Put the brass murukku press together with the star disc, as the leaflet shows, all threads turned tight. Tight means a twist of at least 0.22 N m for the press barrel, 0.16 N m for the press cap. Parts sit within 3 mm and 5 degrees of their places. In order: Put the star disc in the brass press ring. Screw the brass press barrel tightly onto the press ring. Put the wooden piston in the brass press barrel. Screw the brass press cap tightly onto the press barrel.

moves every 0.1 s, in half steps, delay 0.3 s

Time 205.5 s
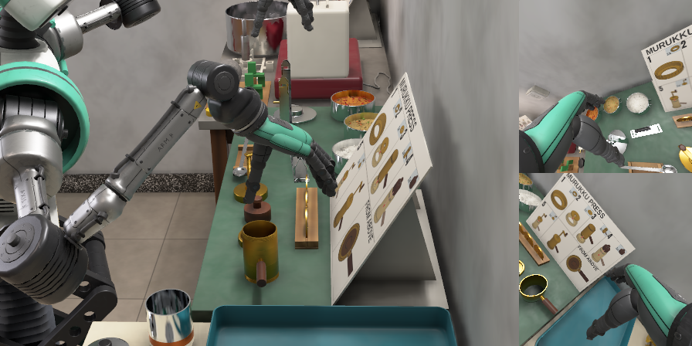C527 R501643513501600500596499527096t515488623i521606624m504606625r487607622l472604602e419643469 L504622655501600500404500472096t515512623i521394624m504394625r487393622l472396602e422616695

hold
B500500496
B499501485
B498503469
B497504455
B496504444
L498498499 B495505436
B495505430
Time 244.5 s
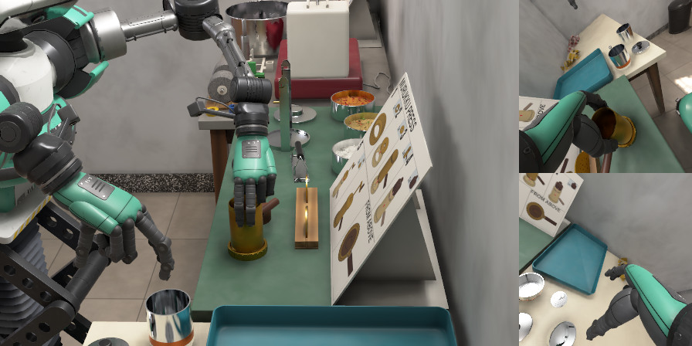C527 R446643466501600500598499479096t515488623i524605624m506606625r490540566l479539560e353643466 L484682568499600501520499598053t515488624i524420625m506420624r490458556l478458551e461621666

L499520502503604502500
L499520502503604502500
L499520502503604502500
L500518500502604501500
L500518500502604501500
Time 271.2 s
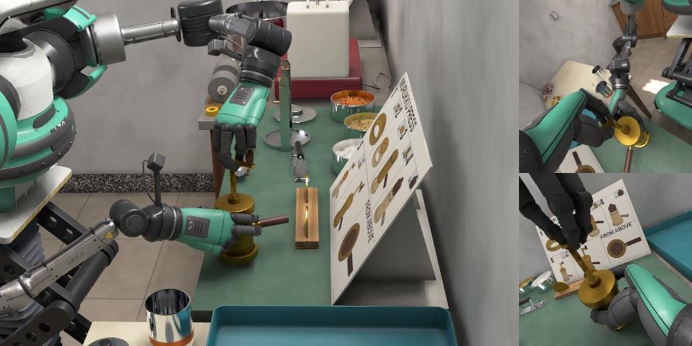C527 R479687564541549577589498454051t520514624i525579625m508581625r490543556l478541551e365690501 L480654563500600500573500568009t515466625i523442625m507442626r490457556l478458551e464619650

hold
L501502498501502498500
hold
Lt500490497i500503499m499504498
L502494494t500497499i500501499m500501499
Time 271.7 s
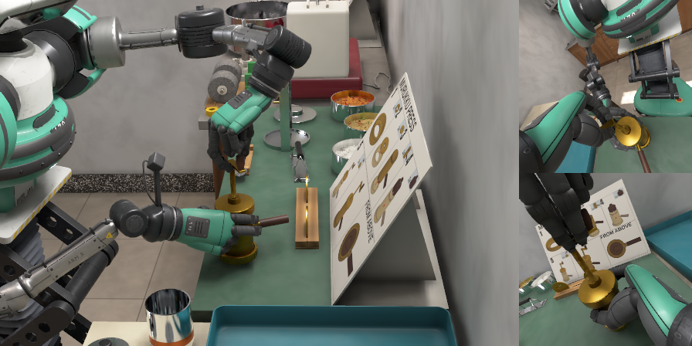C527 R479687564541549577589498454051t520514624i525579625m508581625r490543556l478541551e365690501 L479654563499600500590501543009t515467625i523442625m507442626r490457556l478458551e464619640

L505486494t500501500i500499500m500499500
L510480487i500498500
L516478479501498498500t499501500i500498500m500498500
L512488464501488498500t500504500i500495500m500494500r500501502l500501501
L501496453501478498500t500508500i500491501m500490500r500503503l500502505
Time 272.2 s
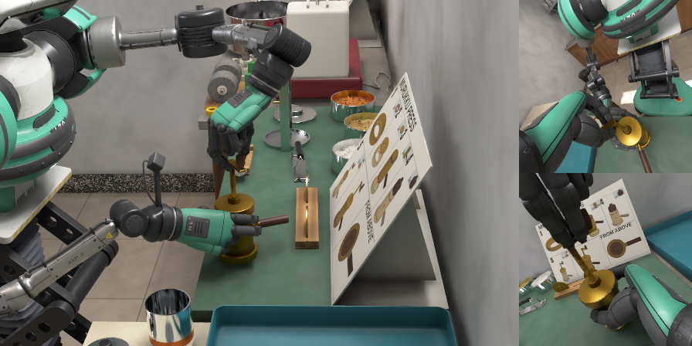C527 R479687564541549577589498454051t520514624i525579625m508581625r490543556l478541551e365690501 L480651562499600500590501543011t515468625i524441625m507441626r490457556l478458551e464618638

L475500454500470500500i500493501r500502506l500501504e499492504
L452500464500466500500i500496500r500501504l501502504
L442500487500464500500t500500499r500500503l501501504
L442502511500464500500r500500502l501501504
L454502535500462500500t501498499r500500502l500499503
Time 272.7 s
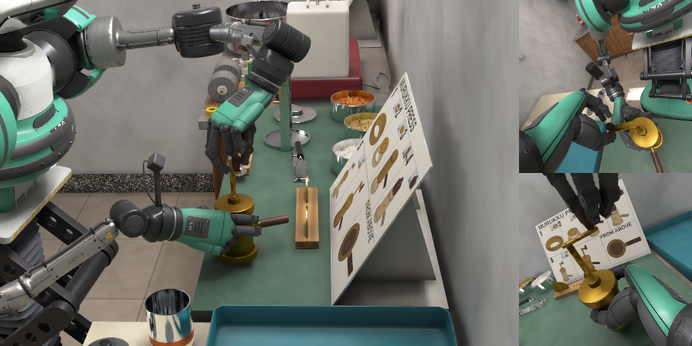C527 R479687564541549577589498454051t520514624i525579625m508581625r490543556l478541551e365690501 L476649551500600500579500561030t515477625i524432626m507432626r490460561l478460555e464616636

L470502553499462502500r500500502l500500502
L496502562499464502500r500500502e485490594
L521502561500464500500t501499500r500500502
L547500551500464500500r500500502
L565502534500464503500
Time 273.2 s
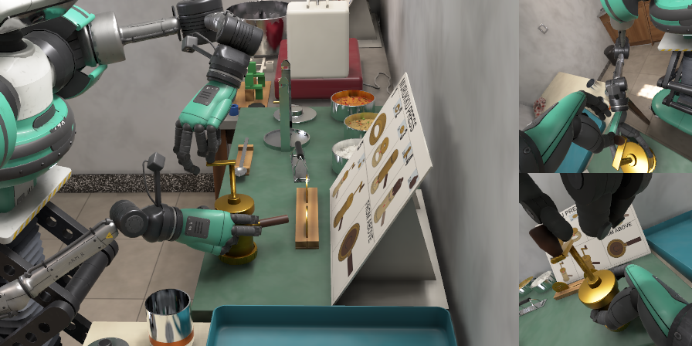C527 R479687564541549577589498454051t520514624i525579625m508581625r490543556l478541551e365690501 L465650559500600500557500582028t514475624i524432625m507431626r490460564l478461559e462615659

L576502509502464501500
L576502485500464500500
L566502462501464498500t499502500e508484466
L549502445501464498500t499502501e509476454
L525502434500464497500t498502501
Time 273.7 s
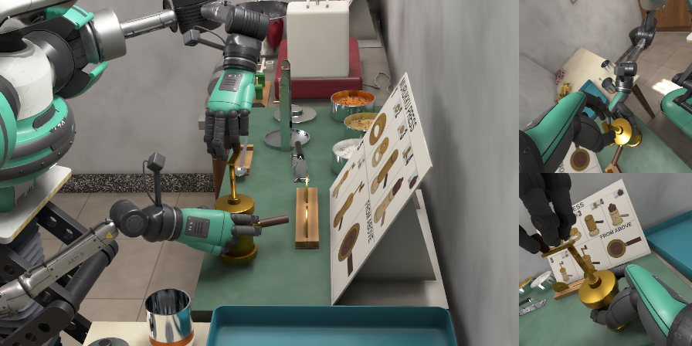C527 R479687564541549577589498454051t520514625i525579625m508581625r490543556l478541551e365690501 L482650568499600500522500598026t517473624i524432625m507431626r490460566l478461560e460614666

L502502431500464497500
L476500442498464499500t498498500
L455502456500464500500
L443502482500464500500t500496499
L441500505500464500500e481452518
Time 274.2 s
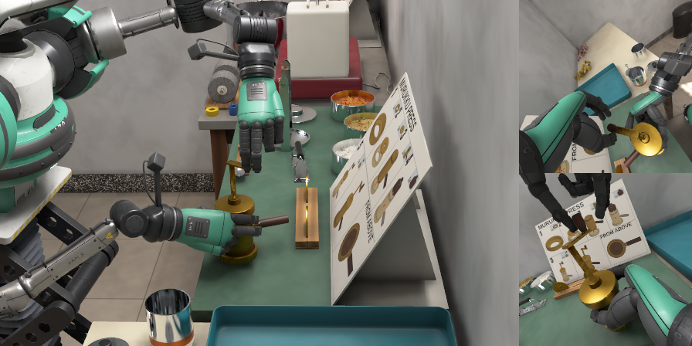C527 R479687564541549577589498454051t520514624i525579625m507581625r490543556l478541551e365690501 L486650552500600500487500599031t514478625i524432625m507431626r490460566l478461560e462608656

L450500533500464500500t502497499
L463500552500462500500t503498500
L485502566500462500500t503500500
L511502571500464500500t503502501
L537502563502464501500t501503501e480494543
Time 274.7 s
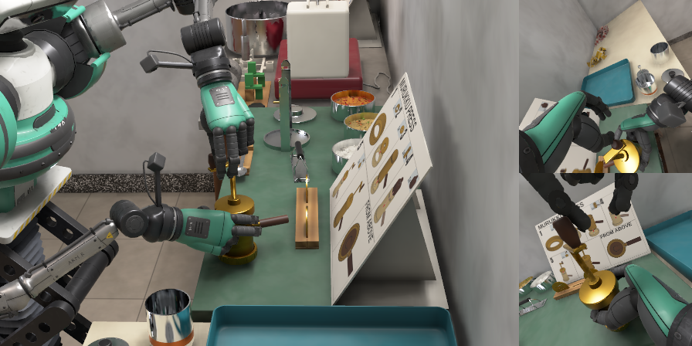C527 R479687564541549577589498454051t520514624i525579625m507581625r490543556l478541551e365690501 L472650556500600500455500589025t513472623i524432625m507431626r490460566l478461560e457597662

L557502551502464501500t500504501e485492526
L570502527502464501500t498504501
L576500505502464501500
L568502479501464498500t496503500
L554502458501464498500t495501499
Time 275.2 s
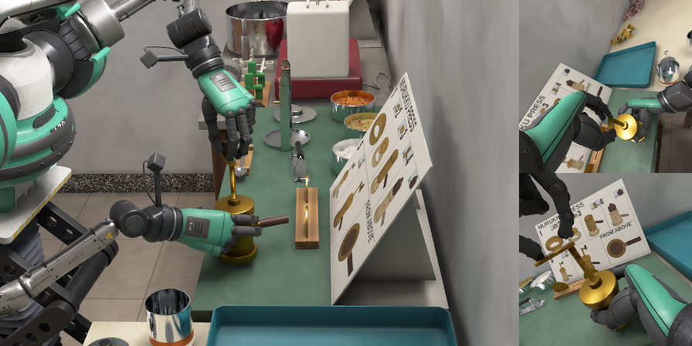C527 R479687564541549577589498454051t520514625i525579625m507581625r490543556l478541551e365690502 L480650570500600500430500571026t519472624i524432625m507431626r490460566l478461560e453595671

L531502443501464498500t496498499
L508502436501464498500t498496499e507478415
L482502441500464497500t501494499e497472418
L461500453500464497500t503493499
L442500477500464500500t505493500
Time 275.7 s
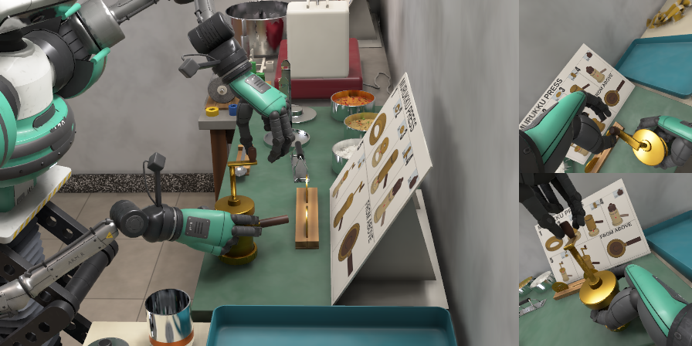C527 R479687564541549577589498454051t520514624i525579625m507581625r490543556l478541551e365690501 L493651561499600501410499543033t512480625i524432625m507431626r490460566l478461560e456592653

L433500499500464500500t506495500
L436500525500464500500t507498501
L445502546500464500500t507502501e484474508
L465502564502464501500t507506502e485478524
L484502571502464501500t505509502e490488533
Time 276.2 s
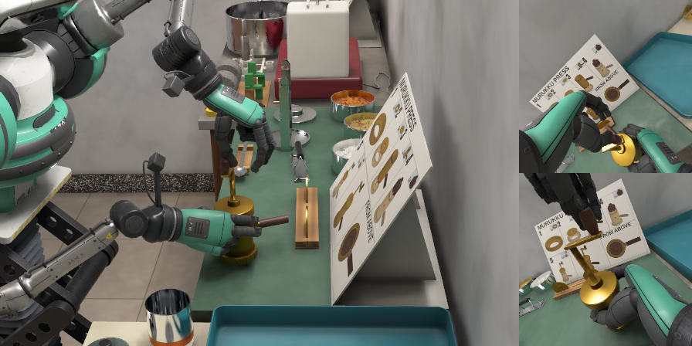C527 R479687564541549577589498454050t520514624i525578625m507581624r490543556l478541551e365690501 L479650557500600500400500507021t512468623i524432625m507431626r490460566l478461560e453586642

L501504558500470503500t502512502e496496529
L513502540502480501500t500508501
L512502521502490501500t497502500
hold
L502500501502500501500t497499500
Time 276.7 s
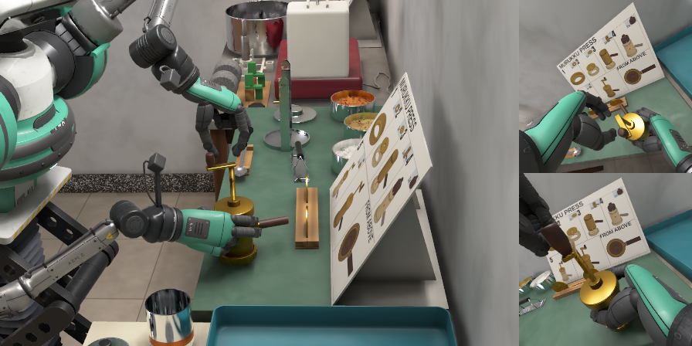C527 R479687564541549577589498454050t520514624i525578625m507581624r490543556l478541551e365690501 L476651571500600499402500479027t519474624i524432625m507431626r490460566l478461560e451583649

L501500498
hold
hold
hold
L500502500
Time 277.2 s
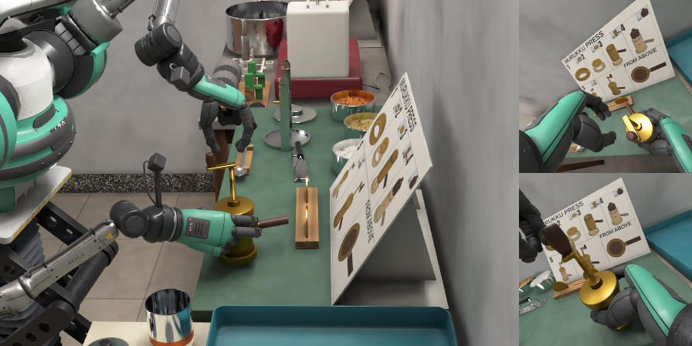C527 R479687564540549577589498454050t520514624i525578625m507581624r490543556l478541551e365690501 L477651572500600500403500477028t515475625i524432625m507431626r490460566l478461560e451583650

hold
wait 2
L517500488
L530500473
L531500458
L525500451
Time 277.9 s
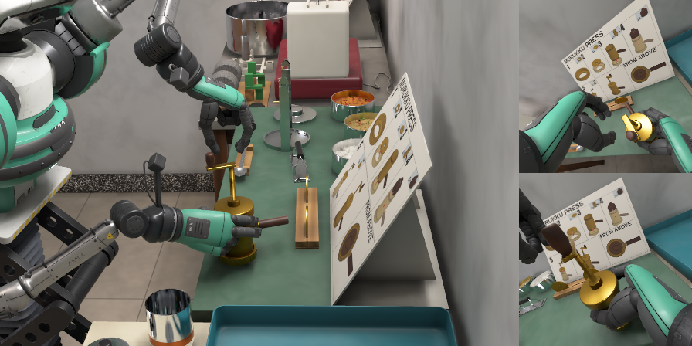C527 R479687564540549577589498454050t520514624i525578625m507581624r490543556l478541551e365690501 L477651572500600500403500477028t515475625i524432625m507431626r490460566l478461560e452583649

Rt497541487 L513500447
L499502449e496500449
L485502466
L474500488
L471500508
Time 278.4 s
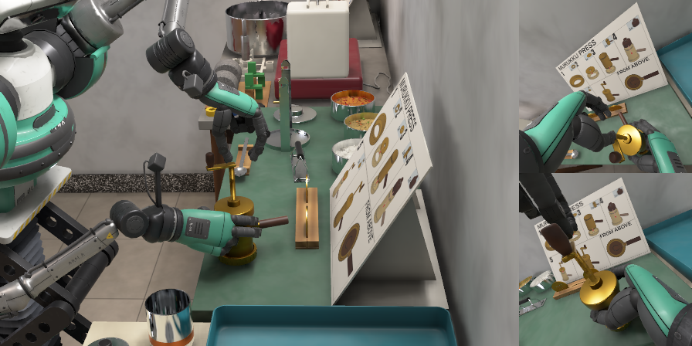C527 R479687564540549577589498454050t520514624i525578625m507581624r490543556l478541551e365690501 L482651560499600500403499477028t515475625i524432625m507431626r490460566l478461560e453585636

L474500521
L480500530
L485500536
L494500541
L504500541
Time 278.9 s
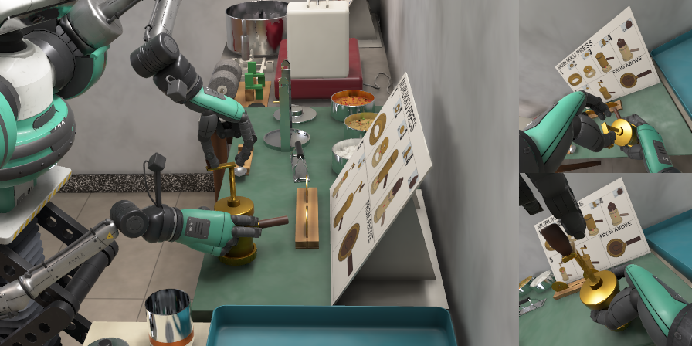C527 R479687564540549577589498454050t520514624i525578625m507581624r490543556l478541551e365690501 L476651560500600500403500477027t516474625i524432625m507431626r490460566l478461560e452584638

L514502535t496502499
L517502528
L512502517e496496515
Lt496500500
Lt496498500
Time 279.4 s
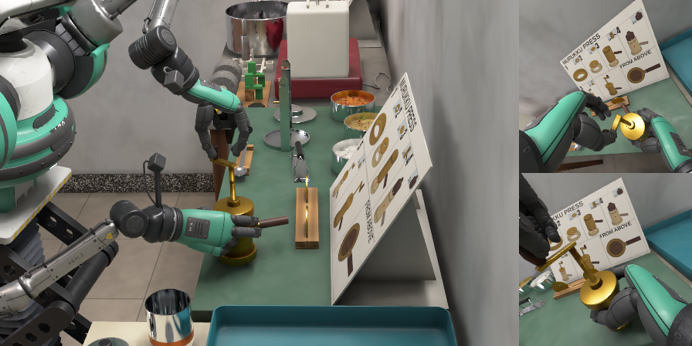C527 R479687564541549577589498454050t520514624i524578625m507581624r490543556l478541551e365690501 L476651571500600500403500477029t517475624i524432625m507431626r490460566l478461560e452584648

Lt496497500
Lt496497500
Lt496496500
hold
Lt497496499
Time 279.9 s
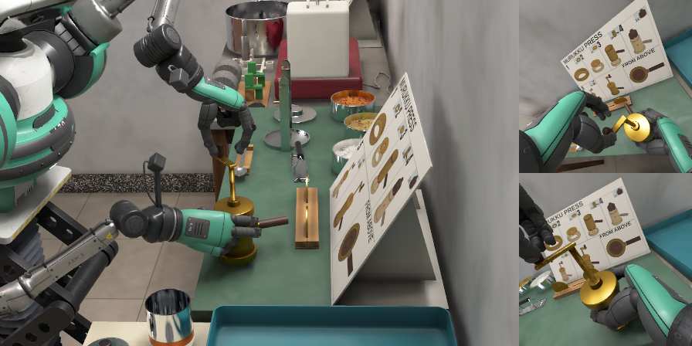C527 R479687564541549577589498454050t520514624i524578625m507581624r490543556l478541551e365690501 L477651571500600500403500477030t515477624i524432625m507431626r490460566l478461560e451583648

L503502500t497496499
L499510492500502500500t498496499
Rt496541487m499479495 L498518483500506500500
L502522484500508500500
L504520491500512500500t502500500
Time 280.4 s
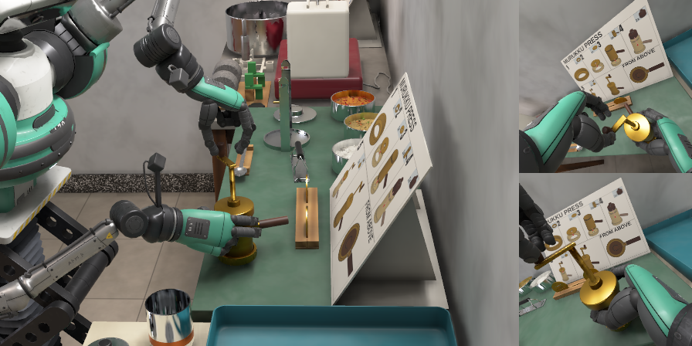C527 R479687564541549577589498454050t520514624i524578625m507581624r490543556l478541551e365690502 L476652571500600500403500477028t513475624i524432625m507431626r490460566l478461560e451583648

L504512495500522500500t502502500
L503506500500536500500t502502500
L507504500499568502500e501516568
L512502501499594502500
L512500504499588502500
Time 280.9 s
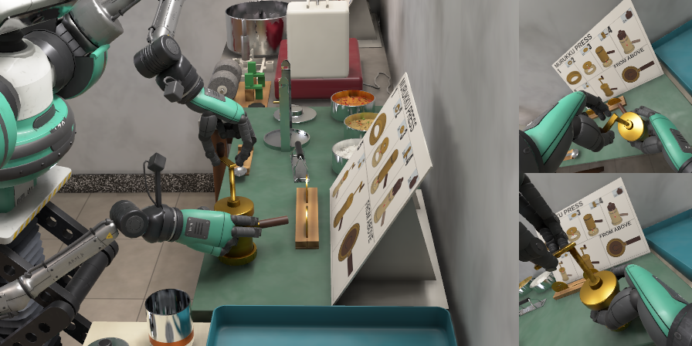C527 R479687564541549577589499454050t520514624i524578625m508581624r490543556l478541551e365690501 L476655568500600501400500491027t514474624i524432625m507431626r490460566l478461560e453586650

L513500502499568502500e499532562
L513500500499558502500e497526543
L514500498498556499500t498498500e501530536
L512500497497556500500e503532530
L512500497499556502500t497498500e506532519
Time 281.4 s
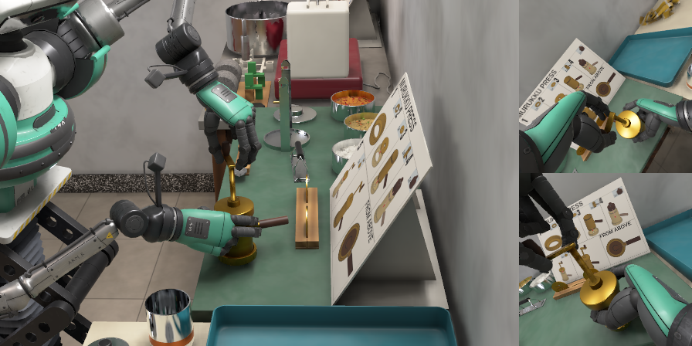C527 R479687564541549577589499454050t520514624i525578625m508581624r490543556l478541551e365690501 L479656569499600501419499558029t516476624i524432625m507431626r490460566l478461560e453594668

L512502494499556502500e509534512
L512500494499556502500t497497500e512536504
L512500494499556502500e515536494
L509500492499556502500e517532488
L508502489499556502500
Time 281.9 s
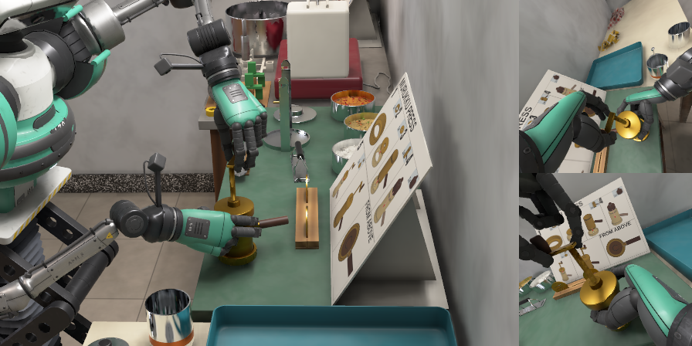C527 R479687564541549577589499454050t520514624i525578625m508581624r490543556l478541551e365690501 L481656568500600500459500591029t516476625i524432625m507431626r490460566l478461560e455602672

L508500489499556502500t497497499
L508502489499556502500
L507500488499552502500t495495498
L506500489499534502500
Lt493493498
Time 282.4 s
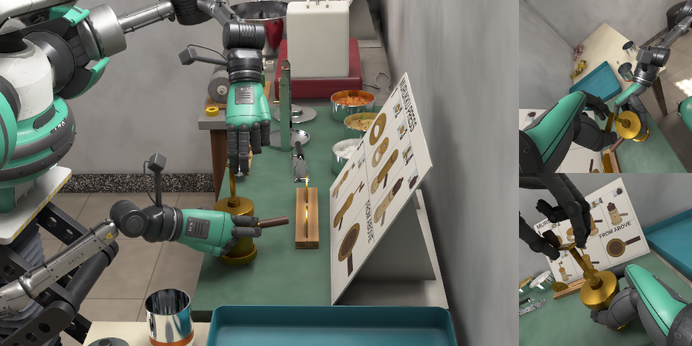C527 R479687564541549577589499454050t520514624i524578625m508581624r490543556l478541551e365690501 L483656566500600500510500600030t517477625i524432625m507431626r490460566l478461560e460612667

L502500497t492493498
Rt495541487i499482496 Lt492492498
Rt497531492i499486498m499484497 L502500497500498500500t491496498i501497500m500497499
R498510499t498511499i500495500m499494500 L502500497502484501500t490499498i501493500m500494499e495484506
R498504499t500499500i499500500m500500501 L503498500502466501500
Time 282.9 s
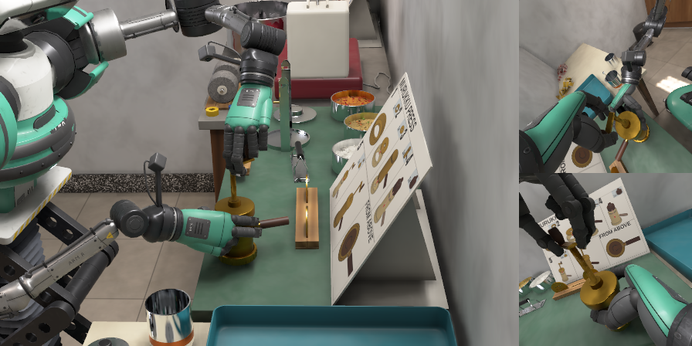C527 R479687564541549577589499454050t520514624i524578625m507581624r490543556l478541551e365690502 L483656565500600500529500596031t518477625i523431625m507431626r490460566l478461560e461614664

R498500499t499498500i499501500m500501500 L502494501501452498500t492500499i500495500
R497494498t499498500i499501500 L499492504501448498500i500499500
R496490492t499498500i500501500m500501499 L499486502500464500500t497501500i500501500
R492488487t499495500i500505500m500505500r500499501l500499501 L500480500500484500500
R488486479t496489500i500511500m499512500r500499502l501498503 L498470499500492500500t501501501
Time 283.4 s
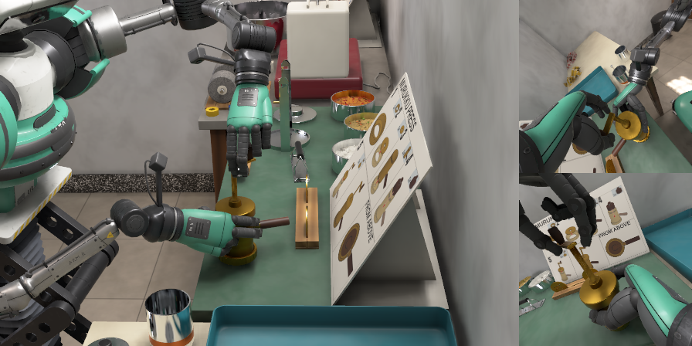C527 R479687564540550577589500454055t521512624i524581625m508583625r490543556l478541551e365690501 L483656566500600501501499600038t511478623i524424625m507425625r490460566l478461560e458608669

R484482471t494484499i499517499m499516500r500498506l501498505 L498458503500488500500t505502501e489472504
R480476463t496487499m499514500r500499504 L494446511500474500500t506501501
R478472456t498494500i500506500m499506500r500499507 L490436517500460500500
R476466449m499500500r500499505l500500502 L485430526501444498500
R473466447m500497500e464446448 L482432534501434498500
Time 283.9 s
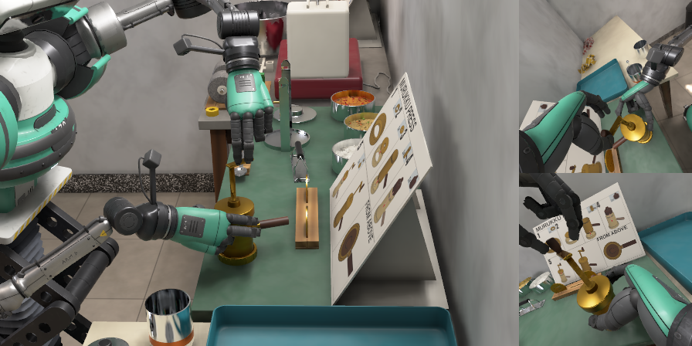C527 R476683558540550577589500454083t516498624i524595625m507597625r490541560l479539555e362686495 L483647567500600500483500598040t511480624i524425625m507425625r490460566l478461560e455602671

R473468450m500498500l500500502 L482436534500434500500
R477472455r500500501 L486446529500442500500
R485482466l500500502 L492464521502458501500
R490486480 L495476514502472501500e482474497
L498488506502486501500
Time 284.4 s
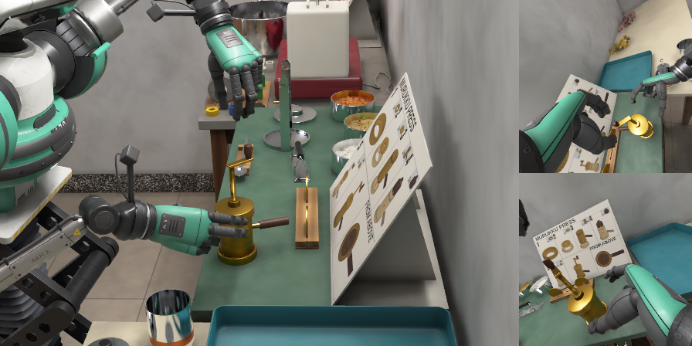C527 R469674544540550577589499454089t515495625i524598626m506598625r490540566l478539558e353673482 L478628575500600500431501572040t515480624i524425625m507425625r490460566l478461560e445587676

R500498497
L500498500500500500500
L500500500
Rl501500500
hold
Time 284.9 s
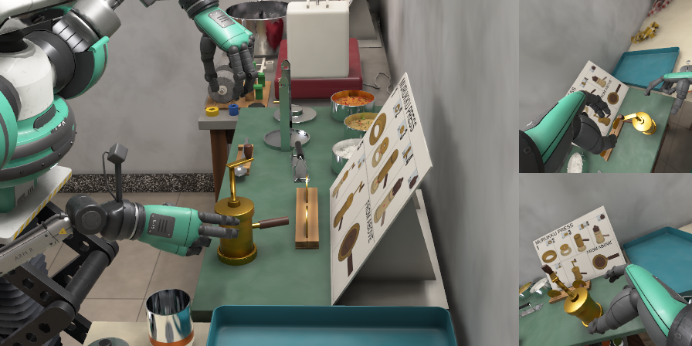C527 R468672541540550577589499455089t515495625i524598626m506599625r490540566l478539559e351670480 L478625577500600500422499562040t515480624i524425625m507425625r490460566l478461560e443584676

hold
hold
hold
hold
hold
